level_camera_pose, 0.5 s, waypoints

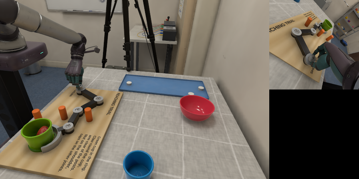R -284 434 745, -1 100 0, -8 0 -100, 12, tips 11 29 124, 17 66 125, 6 45 70, -10 41 63, -21 40 56. Base. Camera 498, 1 52 85, 100 -1 0
R429609436499600500492500400012t500500500i500500500m500500500r500500500l500500500 B500500500

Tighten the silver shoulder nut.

R429608436499600500491500400019t496495500i507503500m500500499
